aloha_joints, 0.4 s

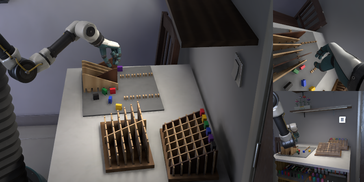R joints 19 13 95 3 -74 -6, 541 -347 154, 4 -22 -97, 100 4 4, 16, tips 15 31 124, 23 62 126, 6 62 125, -10 40 66, -22 39 60. Torso joints 442. Base. Camera -529 -1689 1067, 57 63 -53, 74 -68 -1
[0.326, 0.233, 1.665, 0.058, -1.293, -0.099, 0.16, 0.015, 0.031, 0.124, 0.023, 0.062, 0.126, 0.006, 0.062, 0.125, -0.010, 0.040, 0.066, -0.022, 0.039, 0.060, 0.442, 0.000, 0.000, 0.000]

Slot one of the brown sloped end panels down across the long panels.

[0.430, 0.132, 1.562, 0.271, -1.230, -0.666, 0.16, 0.015, 0.032, 0.124, 0.023, 0.062, 0.126, 0.006, 0.062, 0.125, -0.010, 0.040, 0.066, -0.022, 0.039, 0.060, 0.442, 0.000, 0.000, 0.000]
